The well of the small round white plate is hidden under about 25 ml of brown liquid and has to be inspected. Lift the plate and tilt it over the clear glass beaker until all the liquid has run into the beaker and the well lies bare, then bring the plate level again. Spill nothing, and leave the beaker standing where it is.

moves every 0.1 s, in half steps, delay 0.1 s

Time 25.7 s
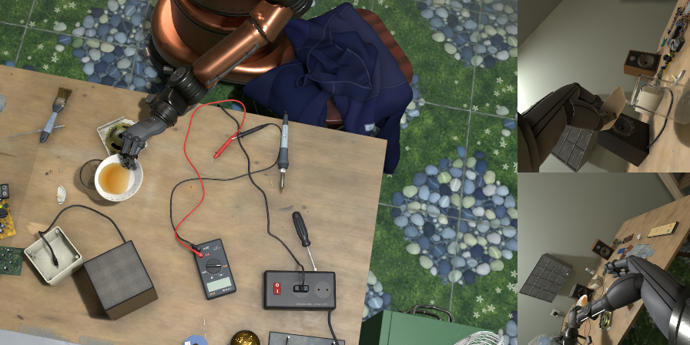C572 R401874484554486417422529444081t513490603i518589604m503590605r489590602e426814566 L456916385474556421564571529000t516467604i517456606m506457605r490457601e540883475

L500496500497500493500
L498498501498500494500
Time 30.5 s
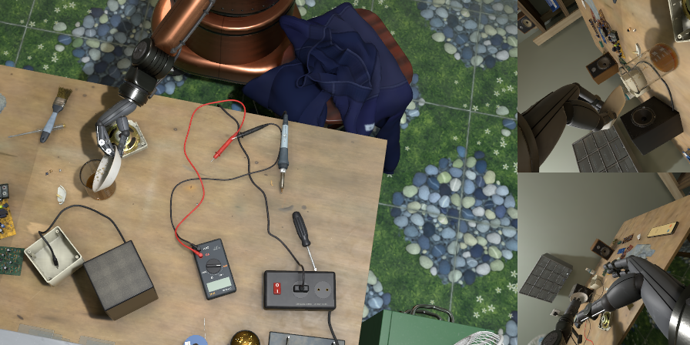C572 R401874484554486417422529444081t513490603i518589604m503590605r489590602e427814566 L451907387517536408598502519000t516467604i517456606m506457605r490457601e514861488

L497496503498498494500
hold
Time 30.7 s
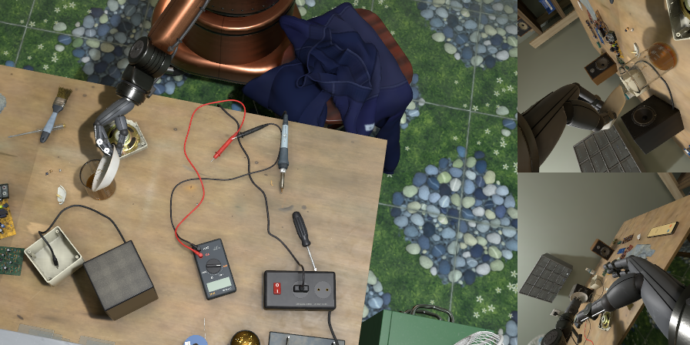C572 R401874484554486417422529444081t513490603i518589604m503590605r489590602e427814566 L450907387518534408598499519000t516467604i517456606m506457605r490457601e511861490

hold
hold
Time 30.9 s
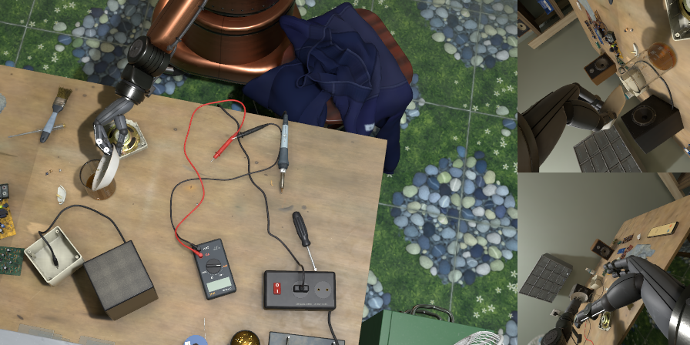C572 R401874484554486417422529444081t513490603i518589604m503590605r489590602e427814566 L450906387519534408598498519000t516467604i517456606m506457605r490457601e511861490

hold
L500498500
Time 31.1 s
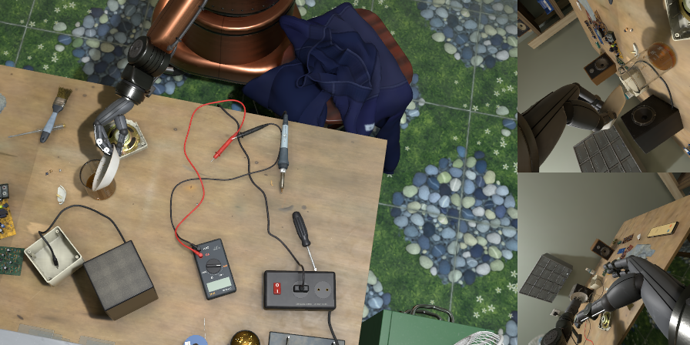C572 R401874484554486417422529444081t513490603i518589604m503590605r489590602e427814566 L450906387519534408598498519000t516467604i517456606m506457605r490457601e511861490

hold
hold
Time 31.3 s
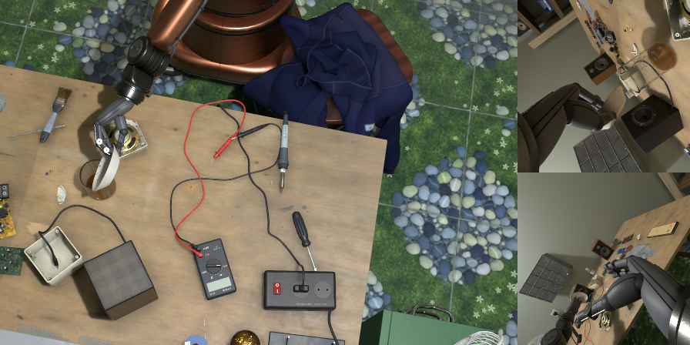C572 R401874484554486417422529444081t513490603i518589604m503590605r489590602e427814566 L450906387519534408598498519000t516467604i517456606m506457605r490457601e511861490

L504502499500502506500
L506502500503502512500
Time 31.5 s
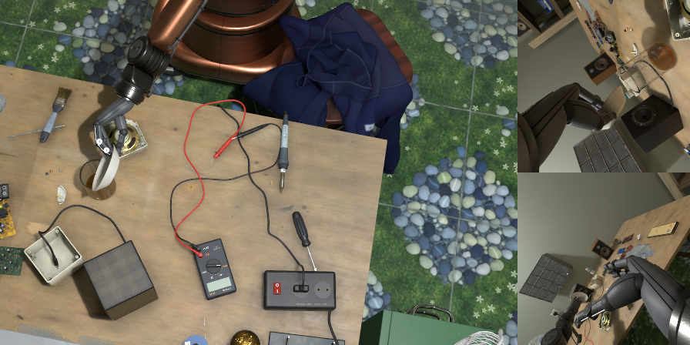C572 R401874484554486417422529444081t513490603i518589604m503590605r489590602e427814566 L450906387518534408598499519000t516467604i517456606m506457605r490457601e511861490

L512502497505500519500
L511504496508500525500
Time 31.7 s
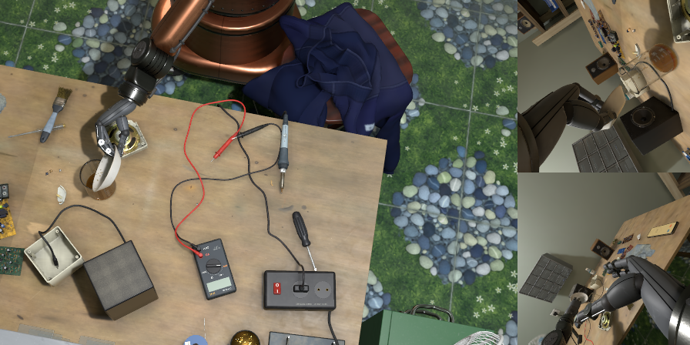C572 R401874484554486417422529444081t513490603i518589604m503590605r489590602e427814566 L451907387516537408598504519000t516467604i517456606m506457605r490457601e513861489

L513508495510500531500
L513508495509500533500
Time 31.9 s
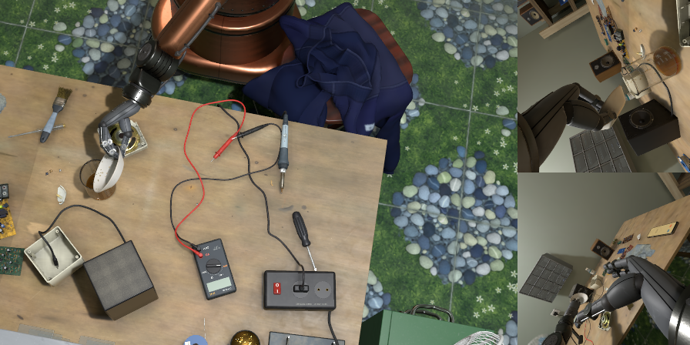C572 R401874484554486417422529444081t513490603i518589604m503590605r489590602e427814566 L452908387512541410597513519000t516467604i517456606m506457605r490457601e517861486

L514508497509502535500
L512508497509502535500
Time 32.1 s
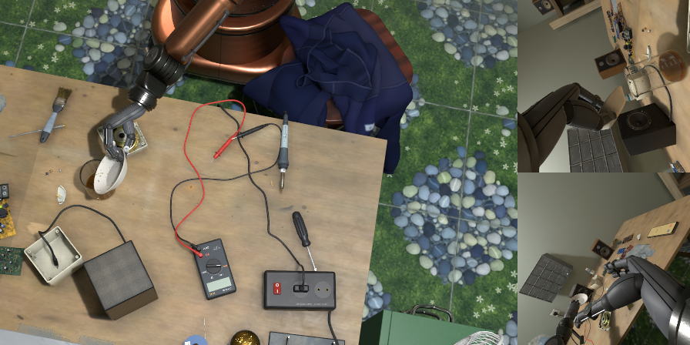C572 R401874484554486417422529444081t513490603i518589604m503590605r489590602e427814566 L453909386507546411595525520000t516467604i517456606m506457605r490457601e522862483

L511508496509500535500
L510510498511500534500
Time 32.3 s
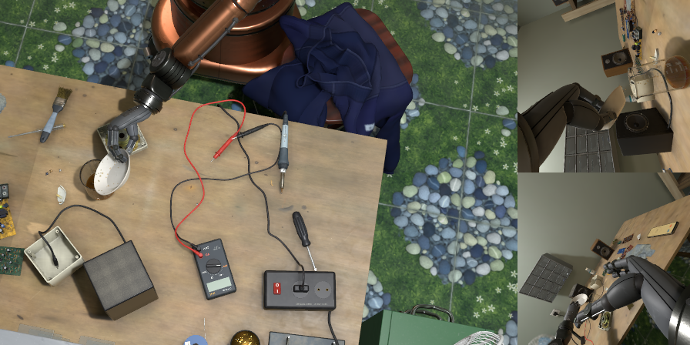C572 R401874484554486417422529444081t513490603i518589604m503590605r489590602e427814566 L454910386500550413590537521000t516467604i517456606m506457605r490457601e528864480

L510510498511502534500e542542477
L507508497509502535500
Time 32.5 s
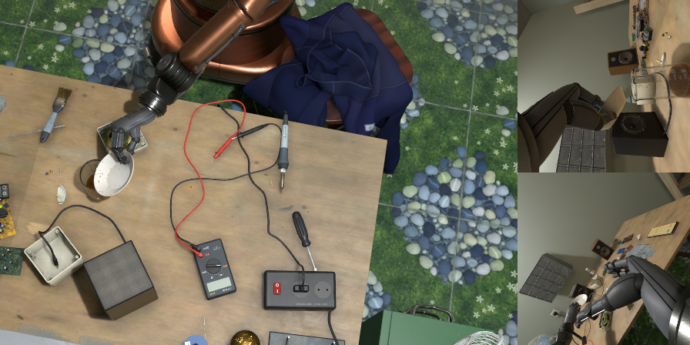C572 R401874484554486417422529444081t513490603i518589604m503590605r489590602e427814566 L455912386492554416583550524000t516467604i517456606m506457605r490457601e534870477

L507508497509500535500
L506506500509500535500
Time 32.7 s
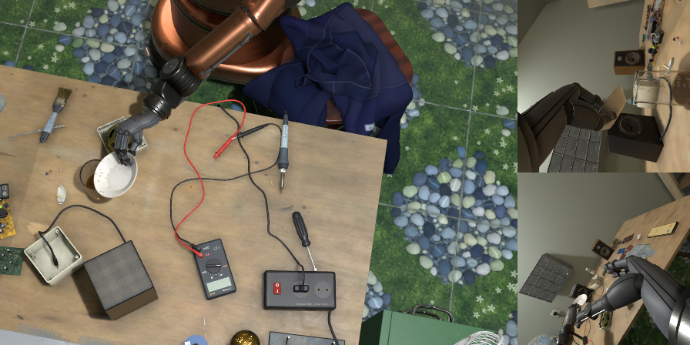C572 R401874484554486417422529444081t513490603i518589604m503590605r489590602e427814566 L455912385486555418578558525000t516467604i517456606m506457605r490457601e536873476

L504506500509502535500
L504506500509502535500
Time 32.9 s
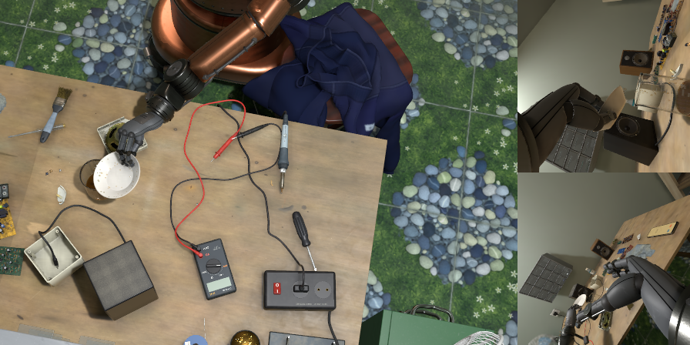C572 R401874484554486417422529444081t513490603i518589604m503590605r489590602e427814566 L456913386479556420569566528000t516467604i517456606m506457605r490457601e539877475

L504508499509500535500
L505510502509500533500
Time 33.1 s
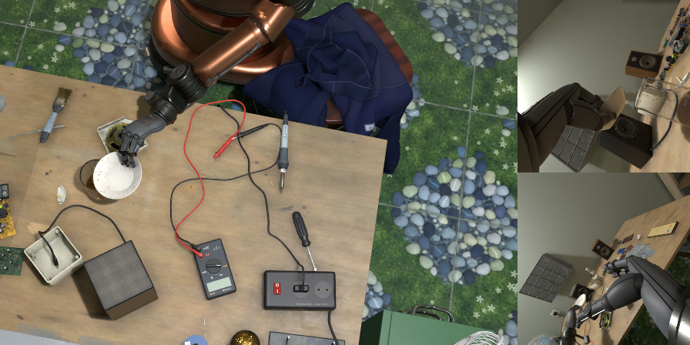C572 R401874484554486417422529444081t513490603i518589604m503590605r489590602e427814566 L456914385471555422560574530000t516467604i517456606m506457605r490457601e541881474

L522508517507498528500
L542504535502494521500e564514492
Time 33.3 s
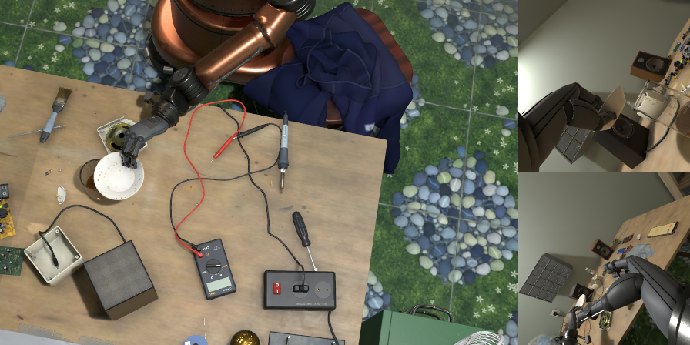C572 R401874484554486417422529444081t513490603i518589604m503590605r489590602e427814566 L457915386465554424551579533000t517467604i517456606m506457605r490457601e543886474

L558504550497486519500e575512494
L566508560494478517500e570514498
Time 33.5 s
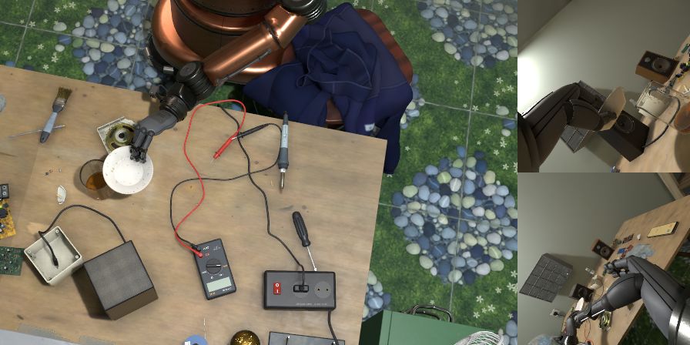C572 R401874484554486417422529444081t513490603i518589604m503590605r489590602e426814566 L462915391464552422543583535000t517467604i517456606m506457605r490457601e550887473

L568524564493474516500e564526505
L564538559494476513500
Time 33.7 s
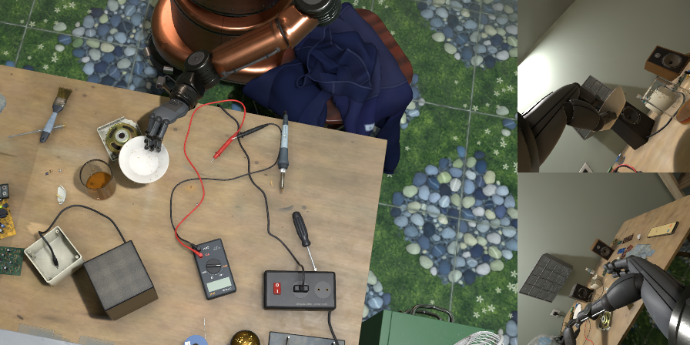C572 R401874484554486417422529444081t513490603i518589604m503590605r489590602e426814566 L470916397468548418534586537000t517467604i517456606m506458605r490457601e558888473

L547564542497486508500
L527580524499494503500
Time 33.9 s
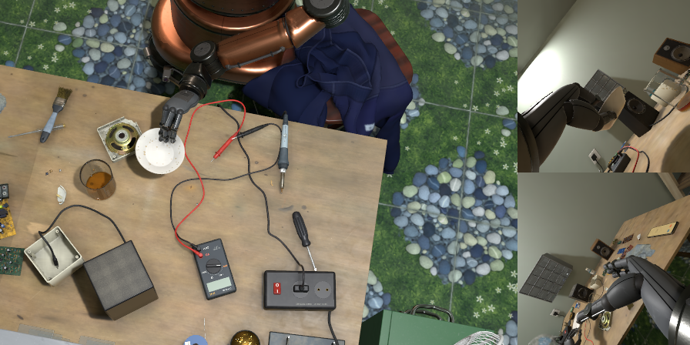C572 R401874484554486417422529444081t513490603i518589604m503590605r489590602e426814566 L476921403472545415527588538000t517467604i517456606m506458605r490457601e563892474

L511574511506496500500
L503558503514496499500
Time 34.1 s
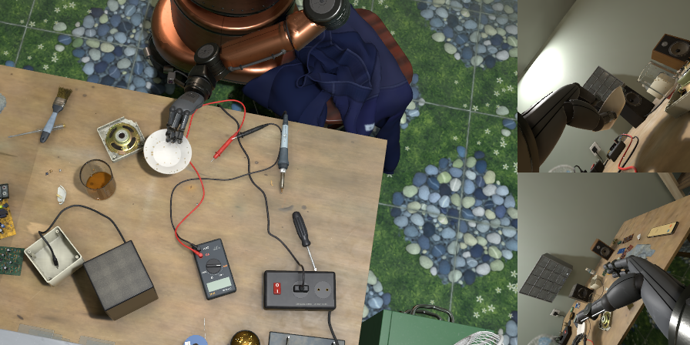C572 R401874484554486417422529444081t513490603i518589604m503590605r489590602e427814566 L478930405474545415526588539000t517467604i517456606m506458605r490457601e564898475

L500538500516498498500
L498526501516500496500
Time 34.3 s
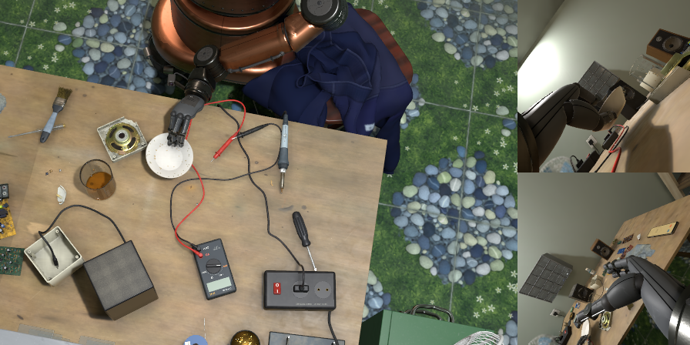C572 R401874484554486417422529444081t513490603i518589604m503590605r489590602e427814566 L479936405475550417526586544000t517467604i517456606m506458605r490457601e563900476

L499516498515498494500e500500500
L500510500513498495500
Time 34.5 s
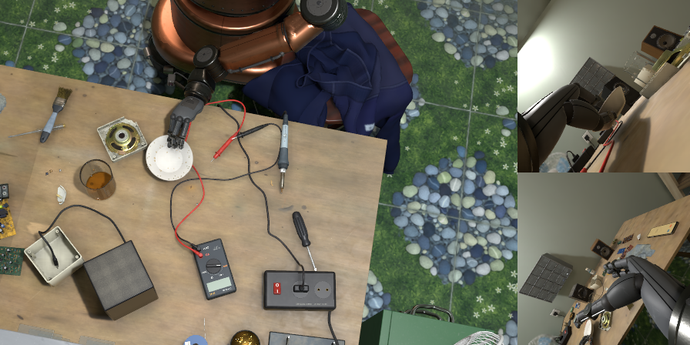C572 R401874484554486417422529444081t513490603i518589604m503590605r489590602e427814566 L479939405476556420527583549000t517467604i517456606m506458605r490457601e563901476

L500508500510500498500
L500504500508500499500
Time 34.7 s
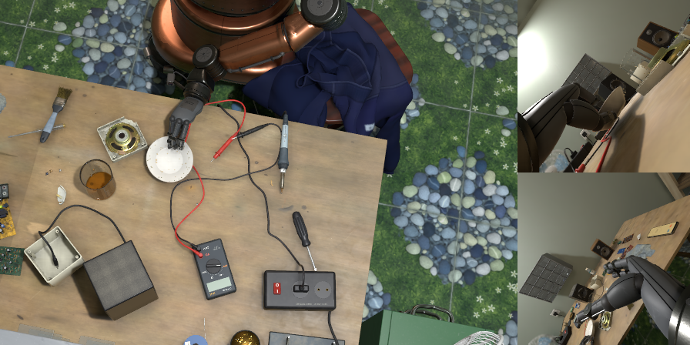C572 R401874484554486417422529444081t513490603i518589604m503590605r489590602e426814566 L479940405477560423528580553000t517467604i517456606m506458605r490457601e563901476

L500504500509498501500
L500502500509498501500
